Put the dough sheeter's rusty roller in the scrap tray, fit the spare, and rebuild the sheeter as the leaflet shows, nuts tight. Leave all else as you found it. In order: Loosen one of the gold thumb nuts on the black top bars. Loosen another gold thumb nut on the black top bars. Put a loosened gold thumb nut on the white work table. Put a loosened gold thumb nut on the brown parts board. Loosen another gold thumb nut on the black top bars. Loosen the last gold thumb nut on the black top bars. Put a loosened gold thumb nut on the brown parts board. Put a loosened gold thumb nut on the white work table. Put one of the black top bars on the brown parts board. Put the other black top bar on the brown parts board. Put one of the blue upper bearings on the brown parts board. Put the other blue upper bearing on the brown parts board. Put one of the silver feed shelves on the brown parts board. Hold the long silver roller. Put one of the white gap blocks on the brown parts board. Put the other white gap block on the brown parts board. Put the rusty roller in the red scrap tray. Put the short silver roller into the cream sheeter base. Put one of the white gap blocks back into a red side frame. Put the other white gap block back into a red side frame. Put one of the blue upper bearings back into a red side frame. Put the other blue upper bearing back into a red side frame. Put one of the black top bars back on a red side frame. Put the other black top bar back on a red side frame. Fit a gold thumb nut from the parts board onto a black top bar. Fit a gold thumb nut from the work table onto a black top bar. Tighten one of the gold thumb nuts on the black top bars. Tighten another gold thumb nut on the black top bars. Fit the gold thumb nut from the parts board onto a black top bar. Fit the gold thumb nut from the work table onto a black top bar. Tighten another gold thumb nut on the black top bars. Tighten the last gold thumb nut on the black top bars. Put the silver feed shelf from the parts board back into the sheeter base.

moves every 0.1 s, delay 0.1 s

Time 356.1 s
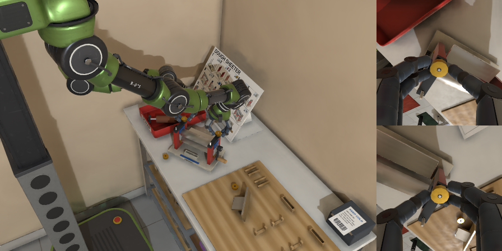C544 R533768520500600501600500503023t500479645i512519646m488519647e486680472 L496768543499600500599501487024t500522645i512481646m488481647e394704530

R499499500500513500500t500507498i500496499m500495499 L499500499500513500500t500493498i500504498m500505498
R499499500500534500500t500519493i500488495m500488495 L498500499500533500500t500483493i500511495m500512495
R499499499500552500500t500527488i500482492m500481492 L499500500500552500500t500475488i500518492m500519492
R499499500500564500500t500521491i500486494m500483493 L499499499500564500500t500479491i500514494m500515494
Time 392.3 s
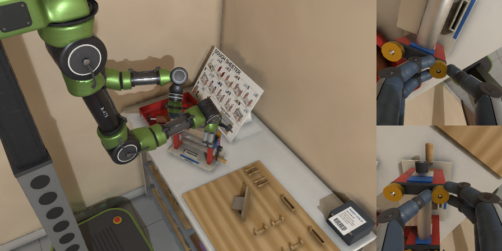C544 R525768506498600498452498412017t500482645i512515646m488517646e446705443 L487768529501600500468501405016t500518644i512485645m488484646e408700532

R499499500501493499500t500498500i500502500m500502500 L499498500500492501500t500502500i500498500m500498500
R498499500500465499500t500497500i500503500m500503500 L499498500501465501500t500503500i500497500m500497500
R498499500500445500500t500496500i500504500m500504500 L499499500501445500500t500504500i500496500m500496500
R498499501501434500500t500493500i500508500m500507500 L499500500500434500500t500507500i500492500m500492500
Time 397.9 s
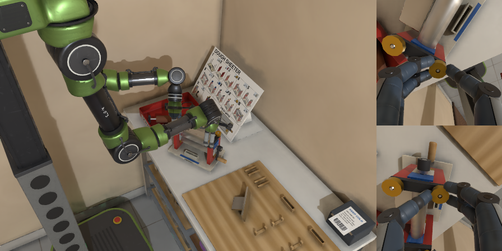C544 R525768506499600498463498407016t500482645i512515646m488516646e448705443 L487768528501600501480501402015t500517645i512485646m488484645e404701531

Rt500500499i500501500m500501500 Lt500501500i500499500m500499500
R499498500501499498500t500498500i500502500m500502500 L499498501500499501500t500502500i500498500m500498500
R498498500500470499500t500497500i500503500m500503500 L500499500500470501500t500502500i500497500m500497500
R498499500500448500500t500496500i500504499m500504499 L500499500500448501500t500503500i500496500m500496500
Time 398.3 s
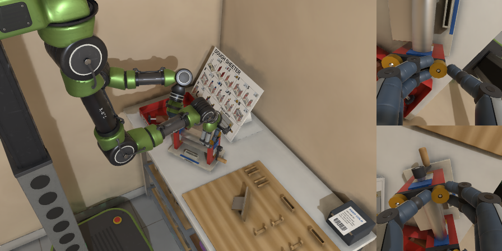C544 R525768506500600500438499421020t500480645i512517646m488518646e444706442 L487768529501600500453500412020t500520645i512483646m488482646e411698532

R499499501500435500500t500493500i500508500m500508500 L499499500500435500500t500507500i500492500m500493500
R499499501501430500500t500492500 L499499500500430500500t500508500m500494501
R499498501502427500500t500495501i500506501 L499499500500428499500t500505501i500494501m500495501
R499498501502427500500t500499501 L499499500499427499500
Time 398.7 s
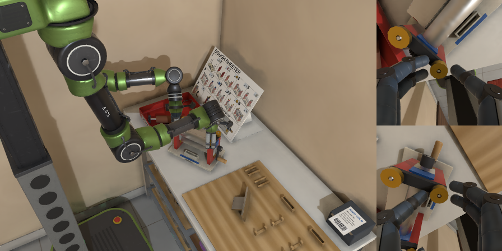C544 R525768506500600498503498400035t500473645i512524646m488525646e450705444 L488768529499600501521501402034t500527645i512476646m488476646e401702531

R499498501501426501500 L499499499500427499500
R499498500501428501500t500508500i500492500m500492500 L499499499500428499500t500492500i500508500m500507500
R499498500500429501500t500502499i500499500m500499500 L500499499500430498500t500494500i500510500m500510500
R498498499500439501500t500502500i500499500m500499500 L500498500500440497500t500494500i500505500m500505500
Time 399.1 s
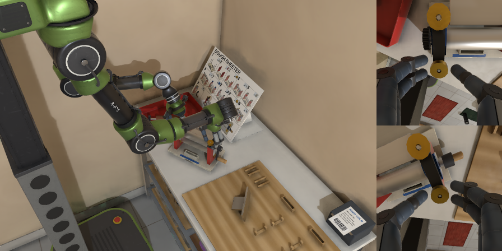C544 R525768506501600500574499433030t500476646i512523646m488523646e461701450 L488768529498600501585502447030t500524646i512477647m488477647e389705528

R498499500500460501500t500505500i500495500m500496500 L500498499500461497500t500494500i500505500m500505500
Rt500504500i500495500m500496500 Lt500495498i500503499m500502499
R499499500499494501500t500505500m500496500 L499500499500494499500t500491497i500507498m500507498
R499499500499507500500t500504500i500496500m500495500 L499500499500507500500t500486494i500511496m500511496
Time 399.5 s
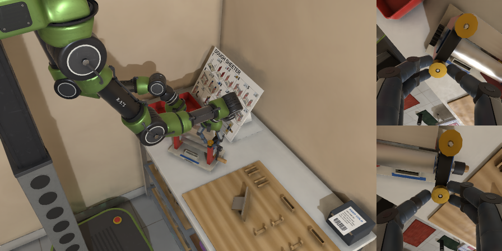C544 R524768506500600501596500471023t500479645i512519646m488520646e468697456 L488768529500600500599500488020t500519646i512482647m488482647e384706527

R500499500500528500500t500505498i500496499m500497499 L499500499500527500500t500486494i500511496m500512496
R500500500500547500500t500510496i500493497m500493497 L499499499500546500500t500486494i500511496m500512496
R499500499500561500500t500515494i500490496m500490496 L498499499500561500500
R499499499500568500500t500514495i500492497 L498499499500568500500m500511496
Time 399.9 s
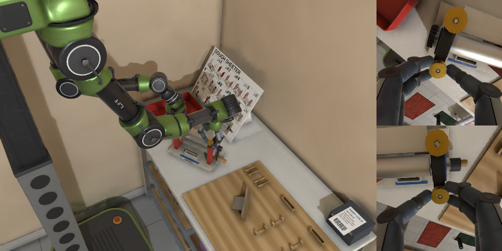C544 R525768506500600499582500443018t500482645i512516646m488518646e466698454 L488768529499600500591501459017t500518645i512484646m488483646e385706527

R499499499500572500500t500514495m500490497 L499499499499572499500
R499498499501573500500 L498499499499573499500
R499499499501574499500 L498499499498574500500
R499499499501573499500 L498499500499573500500
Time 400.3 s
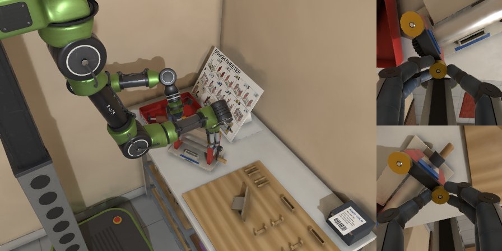C544 R525768506499600498519499402017t500482645i512515645m488517646e455703447 L488768529500600501535501406017t500518645i512484646m488484646e394704530

R499499499501571499500 L498499500499571501500
R499498500501567498500t500511496i500494498m500492497 L498498500499567501500t500488496i500508497m500508497
R499498500501549498500t500504498i500498499m500497499 L498498500499549502500t500495499i500503499m500503499
R498498501501525498500t500499500i500501500m500501500 L499498500499525501500t500501500i500499500m500499500
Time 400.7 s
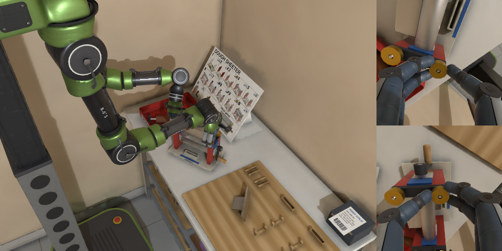C544 R525768506499600499445498417017t500482645i512515645m488517646e446705443 L487768529501600500460501408017t500519645i512484646m488484646e408700532

R498498501501492499500t500498500i500502500m500502500 L499498500500492501500t500502500i500498500m500498500
R498498501500465499500t500497500i500503500m500503500 L499498500500465500500t500503500i500497500m500497500
R498498500500445500500t500496500i500504500m500504500 L499499501500445500500t500504500i500496500m500496500
R498499501500434500500t500493500i500508500m500506500 L498500500500434500500t500507500i500492500m500493500
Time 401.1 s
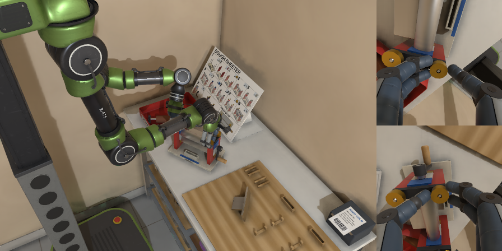C544 R525768506499600499452499412024t500478645i512518646m488520646e444706442 L488768529500600500468500405023t500522645i512482646m488481646e409699532

R499499501501429500500i500507501 L499499500500429500500t500505500
R500498501502427500500m500504501 L499499500499427500500
R500498501502426500500i500503501 L499499500499427499500m500498500
R499498500501426501500t500500501i500499500m500499500 L499499500500427499500t500499500i500501500m500501500
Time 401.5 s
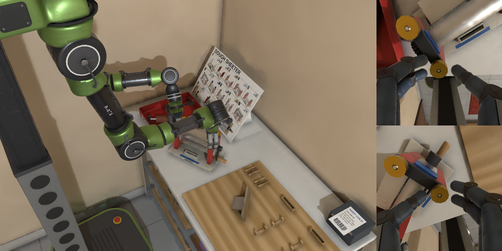C544 R524768506501600498527498404036t500472645i512525646m488525646e453704446 L488768529499600501544501410035t500527645i512475646m488475646e397703530

R499498500501428501500t500509501i500495500m500495500 L500499500500429499500t500490500i500510500m500510500
R498498500500430501500t500511500 L500499499500431498500t500498500i500501500m500502500
R498499500500443501500t500505500i500495500m500495500 L501499499500443497500t500498500i500501500m500502500
R498499500500464501500t500502500i500495500m500495500 L500499499500464497500t500501500i500504500m500505500
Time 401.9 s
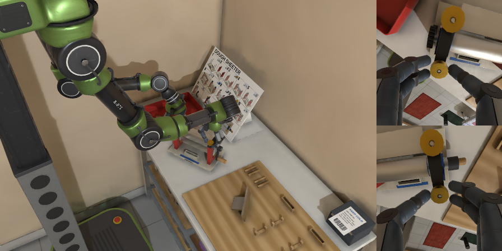C544 R525768506501600500588499452025t500480646i512521646m488522647e464699453 L487768529498600500595502468026t500522645i512479646m488479646e386706528

Rt500500499i500495500m500495500 Li500504500m500505500
Rt500503499i500499500m500499500 Li500504500m500505500
Rt500508497i500496498m500496498 L499499499501498500500t500497499i500501499m500502499
Rt500513496i500492497m500492497 Lt500492498i500504499m500506498
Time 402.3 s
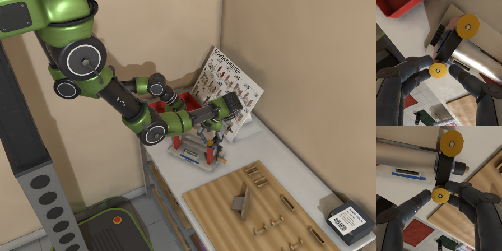C544 R524768506500600500596500472021t500481645i512518647m488519647e468697456 L488768529500600500599499489024t500523645i512482646m488481647e384706527

Rt500515494i500490496m500489496 Lt500487495i500508497m500510496
Lt500488495i500509497m500511496
R500499499500503500500t500513495i500490497 L500499500500503500500t500493498i500506498m500508498
R500499499500519500500 L499499500500520500500
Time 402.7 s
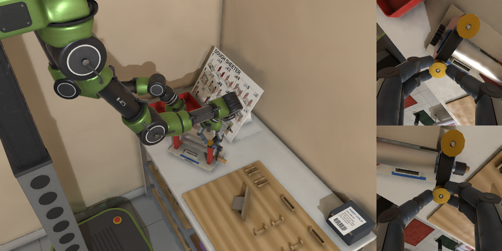C544 R524768506500600500596500472016t500484644i512517646m488517646e468697456 L488768529500600500599500490016t500517643i512484645m488483646e384706527

R500499500500539500500 L499499500500539500500
R500499500500556500500 L499499499500556500500t500492497i500507498m500508497
R500499500500566500500 L499500499499566500500t500490497i500507498m500509497
R500499499500572500500 L499499499499572500500t500488496i500508498m500510497
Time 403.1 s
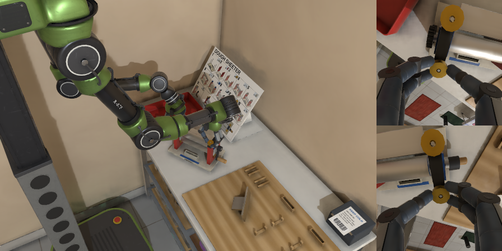C544 R524768506500600499577499436016t500483644i512516646m488517646e465699453 L488768529499600501587501451016t500518644i512485645m488484646e386706528

R500499499501574500500 L499499499498574499500
R500499499501575500500 L499499499498575499500
R500499499501575499500 L499499499498575500500m500509496
R499499499501573499500 L499499499499573500500
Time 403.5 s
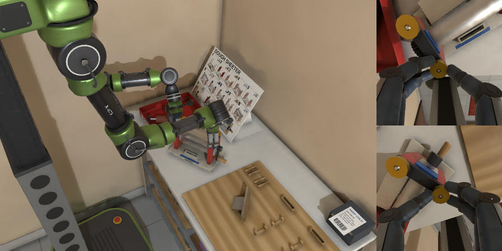C544 R525768506499600498507498400016t500483644i512516646m488517646e454704446 L487768529500600501525501403016t500518644i512485646m488485646e396703530

R499499499501571499500 L499499500499571501500
R499499499502557499500t500507498i500496499m500495499 L498499500499558501500t500494498i500503499m500505499
R499498500502536498500t500501500i500501500m500501500 L499498499t500499500i500499500m500500501
R498498500501506498500t500499500i500502500m500502500 L499498499499506501500t500501500i500498500m500498500
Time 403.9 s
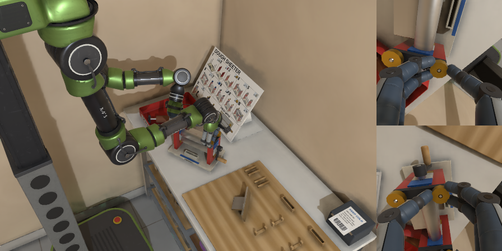C544 R525768506499600499439499420017t500483645i512516646m488517646e445705442 L487768529501600500454501411016t500519644i512485646m488485646e409699532

R498498500500475499500t500497500i500503500m500503500 L499499499500476500500t500503500i500497500m500497500
R498499500500452500500t500496500i500503500m500503500 L500499500500452500500t500504500i500497500m500497500
R498499500500438500500t500493500i500507500m500507500 L499499500500438500500t500508500i500491500m500491500
R499499501501431500500t500492500i500507500 L499499499499431500500
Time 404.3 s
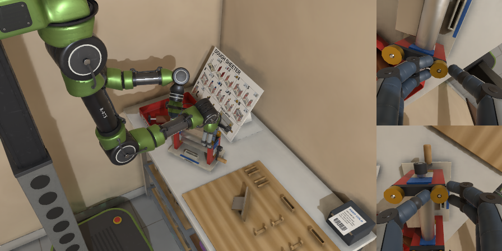C544 R525768506499600499461499408024t500478645i512519646m488520646e445705442 L488768529500600501478501402024t500522645i512482646m488481647e408699532

R499498501501427500500t500495500m500505500 L499499499499428499500t500504501i500493501
R500498501502426500500i500503500 L499499499499427499500
R499498501501426501500 L499499500500427499500
R499498501501427501500t500506500i500494500m500494500 L499499500500428499500t500494500i500506500m500507500
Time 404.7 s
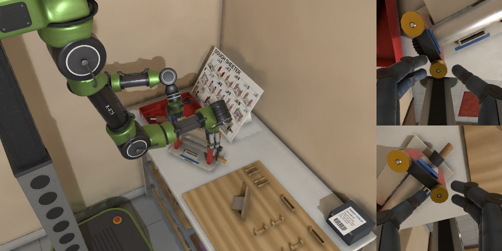C544 R525768506501600499539499408036t500472645i512526646m488526646e455703446 L488768529499600501554501416036t500528645i512474647m488474647e395704530

R498498500500429501500t500503500i500499500m500499500 L499499500500430498500t500489500i500505500m500511500
R498498500500436501500t500505499i500496499m500496499 L500499499500436498500t500495500i500505500m500505500
R498499500500456501500t500504500i500496500m500496500 L500499499500456497500t500495500i500505500m500505500
R499499500500477501500 L500499499500477498500t500500499i500505500m500503500
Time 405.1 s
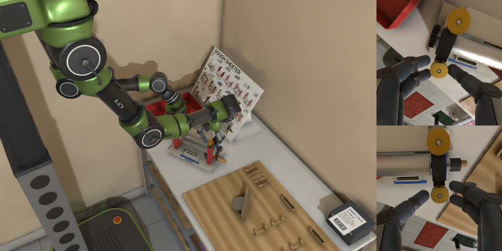C544 R525768506501600500592499460029t500477645i512522646m488522646e466699454 L488768529499600500597501476023t500521646i512479647m488481647e385706527

R499500500500493501500t500503501i500497501m500497501 Lt500497499i500501499m500502499
R499500499500504500500t500504500i500496500m500496500 L499500499500504500500t500493498i500504499m500506498
R499500500500523500500t500503499i500498499m500498499 L499500499500523500500t500491497i500504498m500507497
R500500500500543500500t500508497i500494498m500493498 L499500499500543500500i500505498
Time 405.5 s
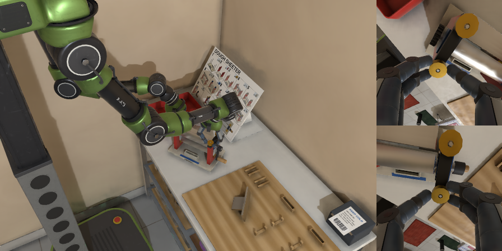C544 R524768506500600500595500468021t500481645i512518646m488519647e468697456 L488768529500600500599500485019t500519645i512482646m488482647e384706527

R499499500500559500500t500513495i500491497m500490497 L498500499500559500500t500491497i500506498m500508498
R499499500500567500500t500514494i500491497m500489496 L498499499500567499500t500489497i500507498m500508498
R499498500500571500500t500514495 L499499499499572499500t500488495i500508497m500509497
R500498500501573500500m500490497 L499499499499573500500t500486495i500508497m500510497
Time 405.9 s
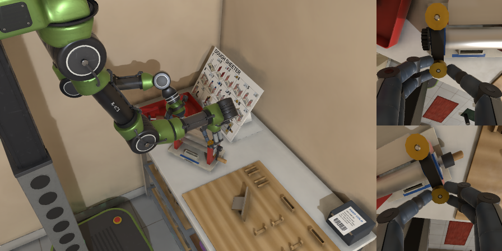C544 R525768506500600499558499419016t500482644i512515645m488516646e461701450 L488768529499600501572501431017t500518645i512483646m488484646e388705528

R500498500501573500500i500492497 L499499500499574500500i500509497
R499498499501573499500 L498499500499573500500
R499499499501571499500 L498499500498572501500m500510496
R499499500501568498500t500512496i500493498m500492497 L498499500499569501500t500488496i500507498m500509497
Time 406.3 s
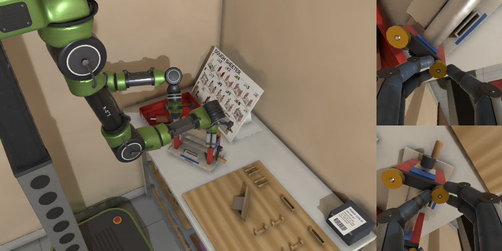C544 R525768506499600499482498402016t500482645i512515645m488516646e450704444 L487768529501600501500501400017t500518645i512484645m488484646e400702531

R499498500501552498500t500506498i500497499m500496499 L498498500499553501500t500494498i500503499m500504499
R499497500t500500499i500501500m500501500 Lt500501500i500499500m500499500
R499497500500499499500t500498500i500502500m500502500 L499498500499499501500t500502500i500498500m500498500
R499498500500470499500t500497500i500503500m500503500 L500498500500470501500t500503500i500497500m500497500
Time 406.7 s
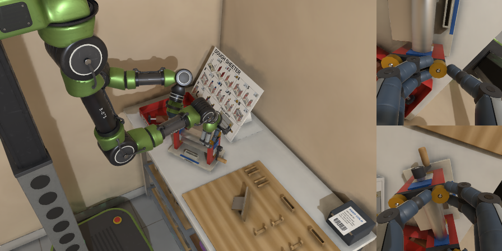C544 R525768506499600500434499425019t500481645i512516646m488517646e444706442 L487768529501600500449500414019t500519645i512482646m488483646e411698532

R498498500500448499500t500497500i500504500m500504500 L500498500500448500500t500503500i500496500m500496500
R498499501500435499500t500493500i500507500m500508500 L499499500500436500500t500507500i500493500m500492500
R499499501501429500500t500492500i500507500 L499499500500430500500
R499498501501427500500t500495501i500506501 L499499500499427500500t500504500
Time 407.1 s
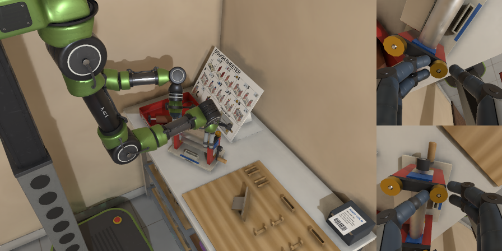C544 R524768506500600498483498402030t500475645i512521646m488523646e447705443 L488768529500600501500501400030t500525645i512477646m488477647e404701532

R500498501502426501500 L499499500499427499500i500497501
R499498501501426501500 L499499500500427499500
R499498500501428501500t500508500i500492500m500492500 L499499500500428498500t500493501i500507501m500509500
R498498500500430501500t500502500i500499500m500499500 L499499499500430498500t500499500i500501500m500501500
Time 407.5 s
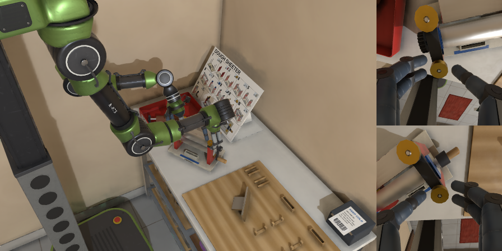C544 R525768506501600499560499420037t500472646i512526647m488526646e458702448 L488768529498600500573502432036t500527645i512474647m488474647e391705529

R498499499500440501500t500502500i500499500m500499500 L500499499500440498500t500499500i500502500m500501500
R498499500500460501500t500505500i500495500m500495500 L501499499500461498500t500495500i500506500m500505500
Ri500495500m500495500 Lt500495500i500505500m500505500
R499500500500494501500t500506500i500495500 L499500499501494499500t500495500i500506500m500505500
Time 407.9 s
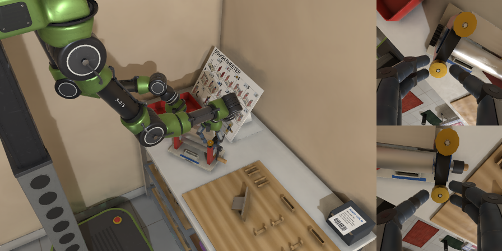C544 R524768506501600500595500468026t500478646i512521647m488521647e467697455 L488768529499600500599501485026t500522645i512479647m488479647e384706527

R499500500499507500500t500502500i500499500m500499500 L499500499501507499500t500499499i500502499m500502499
R500500499499528500500t500507497i500495498m500495498 L498500499500527500500t500494498i500505498m500506498
R500500500500547500500t500512495i500491497m500491497 L499500499500546500500t500489496i500508497m500509497
R500500500500561500500t500515493i500489496m500489496 L499499499500561500500t500491497i500506498m500507498
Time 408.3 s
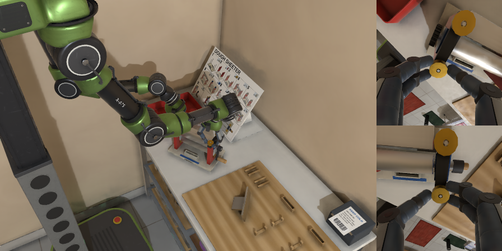C544 R524768506500600500590500457019t500481645i512517646m488518646e468697455 L488768529500600500596501473019t500519645i512483646m488482646e384706527

R500499500500568500500t500514494m500490497 L499499499499568499500t500491497i500506498
R500499499500572500500 L499499499499572499500t500489496i500506498m500507498
R500498499501573499500 L499499499499573500500t500488495i500507497m500509497
R499499499501574499500t500514495 L499499499499574500500t500487495
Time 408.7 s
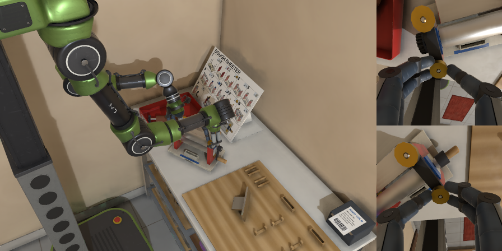C544 R525768506500600498538499407018t500482644i512516646m488517646e458702449 L488768529500600501554501416017t500518645i512485646m488483646e391705529

R499499499501573499500 L498499500499573500500t500487495i500508497m500510497
R499499499501571499500 L498499500499571501500
R499498500501567498500t500511496i500493498m500492498 L498498500499567501500t500489496i500507498m500508497
R499498500502548498500t500504498i500498499m500497499 L498497500499549502500t500496499i500502499m500503499
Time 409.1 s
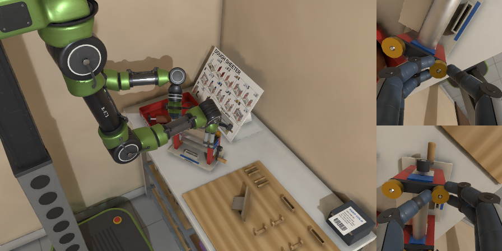C544 R525768506498600498460498408017t500482645i512515645m488517646e447705443 L487768529501600501477501403017t500518644i512485645m488483646e404701532

R499497500501525498500t500499500i500501500m500501500 L499497500499525501500t500501500i500499500m500499500
R498497500501492499500t500498500i500502500m500502500 L499497500500493501500t500502500i500498500m500498500
R498497500500465499500t500497500i500503500m500503500 L499498500500465500500t500503500i500497500m500497500
R498498500500445500500t500497500i500504500m500504500 L499498500500445500500t500504500i500496500m500496500
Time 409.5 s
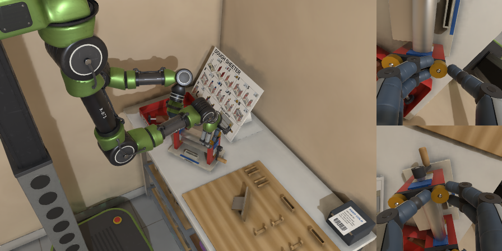C544 R525768506499600499440499420022t500479645i512518646m488519646e444706442 L488768529500600500455500411021t500520645i512483646m488481646e411698532

R498499501501434500500t500494500i500507500m500506500 L498499500500434500500t500507500i500492500m500494500
R499499501501429500500t500494500i500507500m500506500 L499499500499429500500t500505500m500494500
R500498502502427500500t500496500 L499499500499427500500t500503501i500494501
R500498501502427500500i500503501 L499499500499427499500t500501501
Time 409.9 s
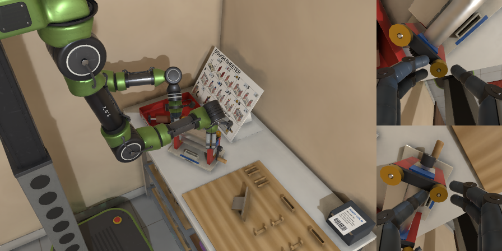C544 R524768506500600498507498400034t500473645i512524646m488525646e450704444 L488768529499600501524501403033t500526645i512476646m488475646e400702531

R499498501501427501500t500501501i500500501m500499501 L499499500500427499500t500500501i500500501m500501501
R499498500501428501500t500509501i500491501m500490501 L500499500500428498500t500491500i500510500m500510500
R498498500500430501500t500502500i500498500m500498500 L500499499500430498500t500497500i500502500m500502500
R498499499500443501500t500502500i500497500m500497500 L501499499500443498500t500497500i500502500m500503500
